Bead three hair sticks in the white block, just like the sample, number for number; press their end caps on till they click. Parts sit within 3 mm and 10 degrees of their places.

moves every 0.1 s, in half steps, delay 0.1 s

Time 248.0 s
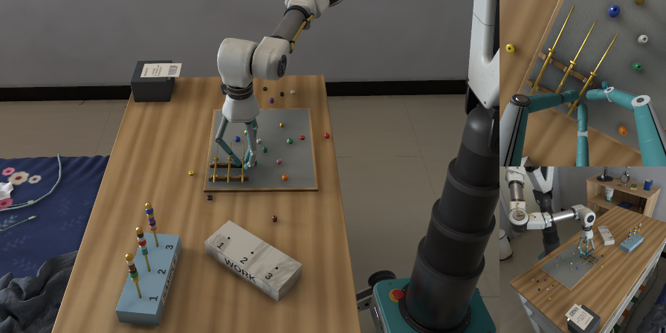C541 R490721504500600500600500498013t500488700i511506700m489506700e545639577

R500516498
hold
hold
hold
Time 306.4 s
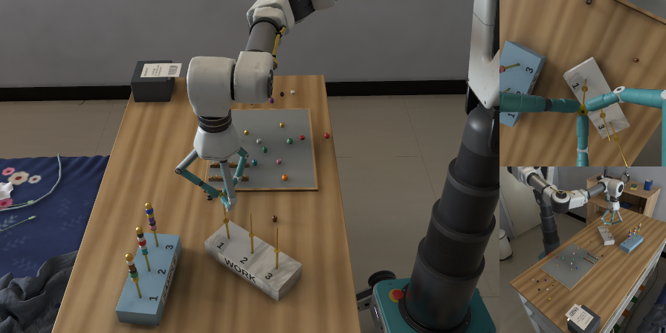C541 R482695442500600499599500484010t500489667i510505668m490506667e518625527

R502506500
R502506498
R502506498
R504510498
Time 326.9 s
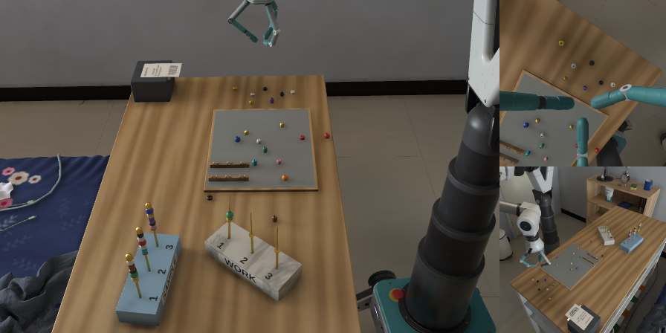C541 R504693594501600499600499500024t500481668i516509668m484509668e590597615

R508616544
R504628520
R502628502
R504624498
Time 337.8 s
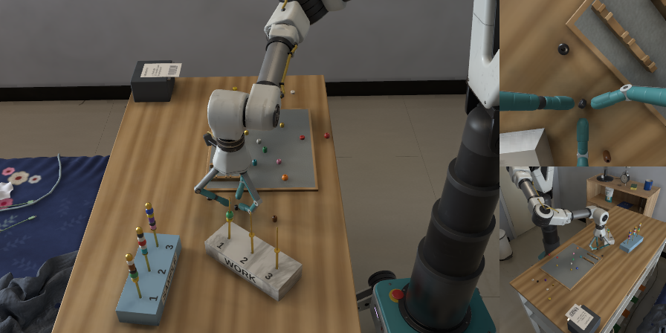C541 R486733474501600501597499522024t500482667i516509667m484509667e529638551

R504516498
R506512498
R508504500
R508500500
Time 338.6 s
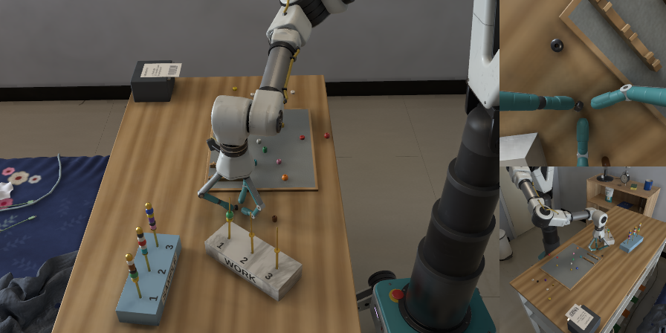C541 R487735474501600501597499523024t500482667i516509667m484509667e530639552

R510498500
R510496500
R506490500
R502486498
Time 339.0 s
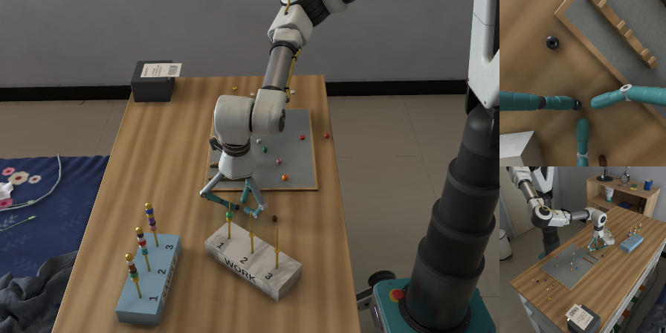C541 R489735475501600501597499522024t500482667i516509667m484509667e530639552

R500482498
R498482496
R496480496
R494480496
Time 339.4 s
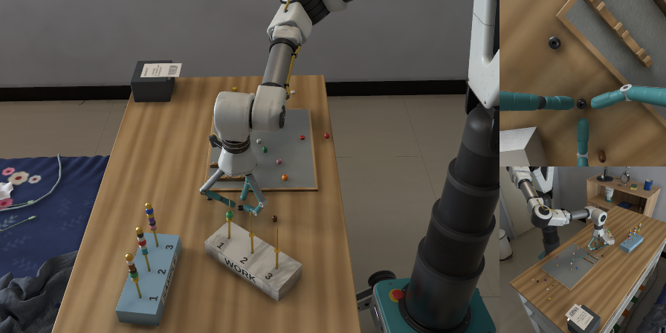C541 R488732474501600501597499522024t500482667i516509667m484509667e530638553

R496484496
R498490498e496490504
hold
hold
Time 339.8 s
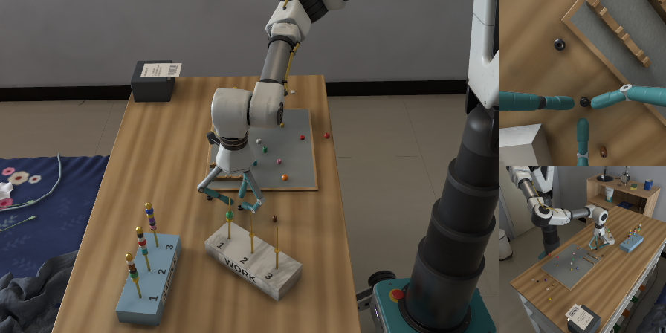C541 R487731474500600501597499523024t500482667i516509667m484509667e529637553

hold
R506512500
R508526500
R510536500
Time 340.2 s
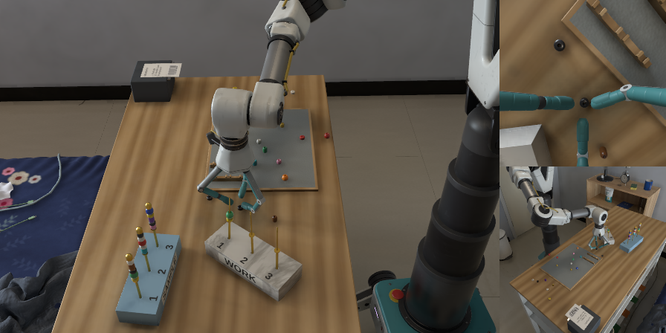C541 R488733474501600501597499522024t500482667i516509667m484509667e529637552

R506532500
R504520498
hold
hold
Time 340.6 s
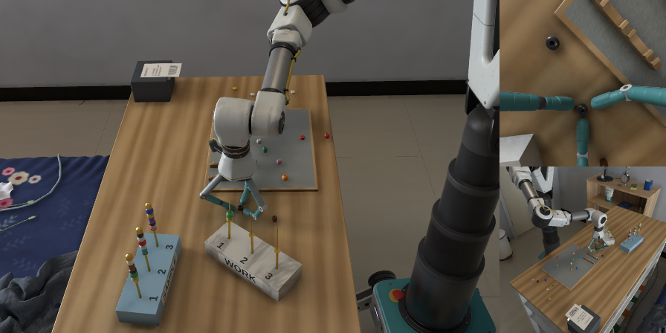C541 R488737474500600501597499522023t500483667i516509667m484509667e530639552

hold
Rt500504501i496498500m504498500
hold
R504502500500500500500t500504501i496498500m504498500
R504502500t500504501i496498500m504498500
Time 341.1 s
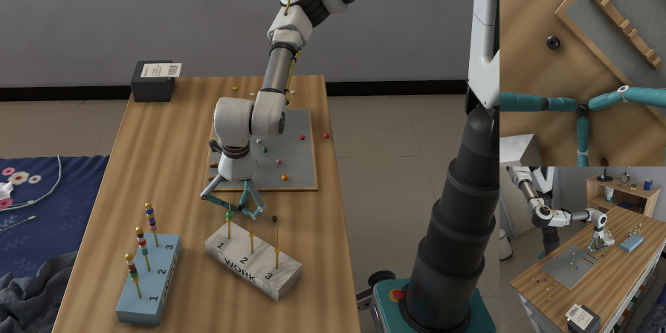C541 R488737474500600500597500523015t500487667i512507667m488507667e530639552

Rt500504501i496498500m504498500
Rt500504501i496497500m504497500
Rt500500499i499499499m501499499
Rt500501499i498498498m502498498
R504502500
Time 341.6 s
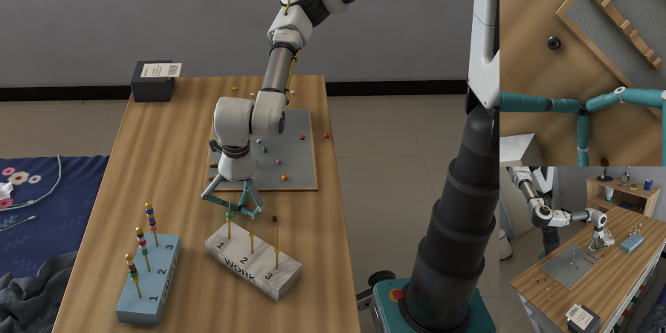C541 R488737474500600500597500523010t500489667i510506668m490506668e530639552

R504496500i498499499m502499499
R504480496t500501500
R502456490
R500430478500504500500
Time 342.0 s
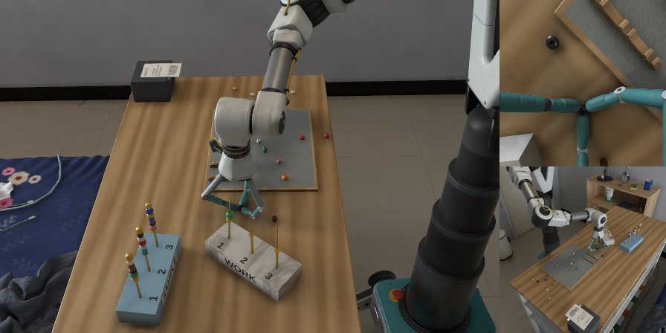C541 R488735474500600500597500522010t500489667i510506667m490506667e530638552

R500414468500512500500
R498400458500520500500
R498388448500526500500
R496380442500528500500
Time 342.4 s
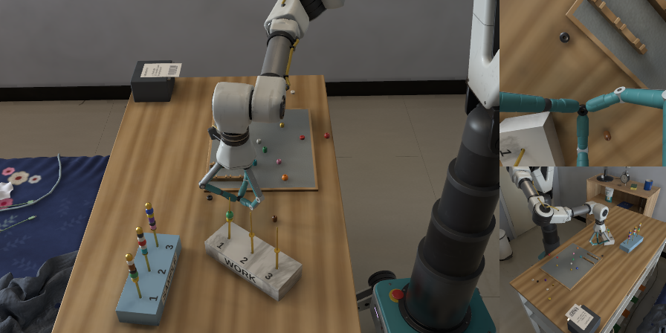C541 R488721469500600500599500515010t500489667i510506667m490506667e526633550

R498376438502528498500
R496378434502528498500
R496384430502528500500e468450444
R496406426500526500500
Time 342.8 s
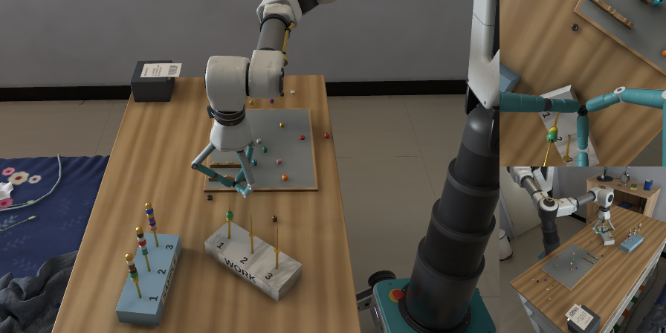C541 R487700458500600500600500498010t500489667i510506667m490506667e521626542

R496436422500522500500
R496470430500516498500
R498498444
R500510466500504500500
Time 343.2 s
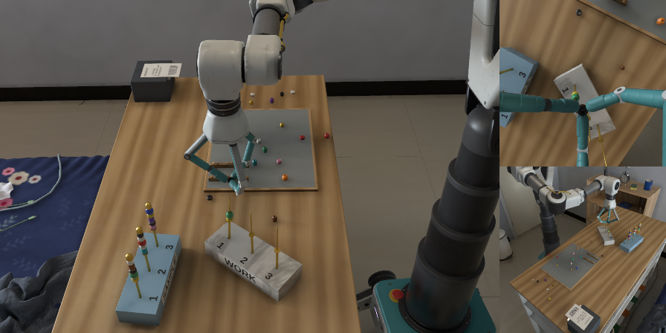C541 R486690446501600500599499485010t500489667i510506667m490506667e518622530

R502510484
hold
R502500498
hold
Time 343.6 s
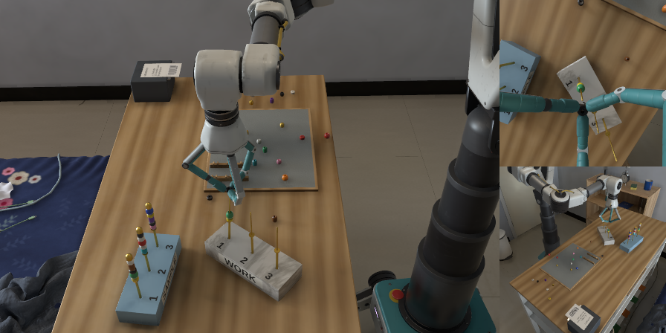C541 R485691443501600500599499484010t500489667i510506667m490506667e518623529

hold
R502500498
R502504500
R502510500
R500512502
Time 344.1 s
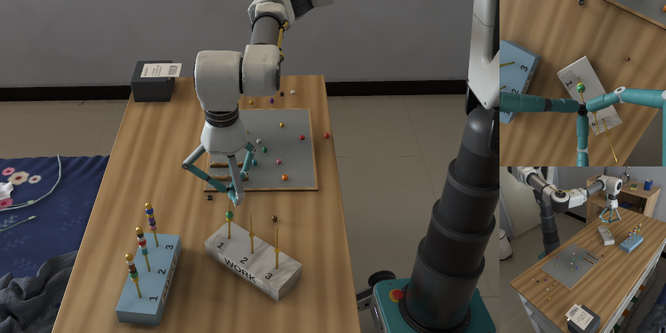C541 R485692443501600500599499484010t500489667i510506667m490506667e518623529

R500512500
R500512500
R502510500
R502510500
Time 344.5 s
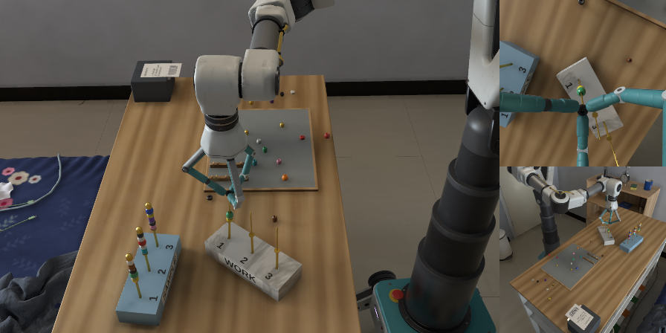C541 R485695443501600500599499485010t500489667i510506667m490506667e518625529

R502508500
R502508498
R502508498
R502510498
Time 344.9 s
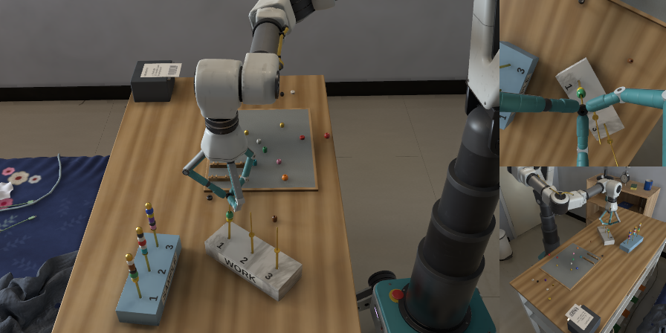C541 R485697443501600500599499485010t500489667i510506667m490506667e519625529

R502512498
R502512498t500502498
R502512498
R502512498
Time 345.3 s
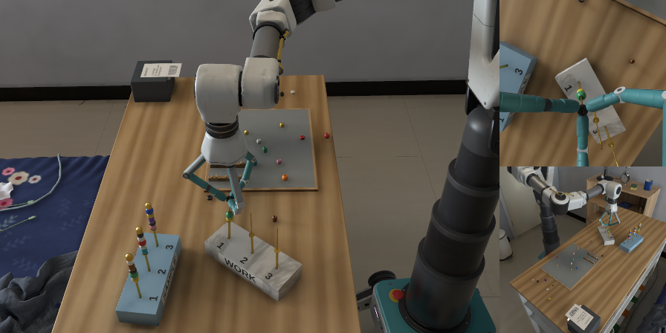C541 R485699444501600500599499484010t500489666i510506667m490506667e519626528

R502512498
R502512498
R502512498
R502512498
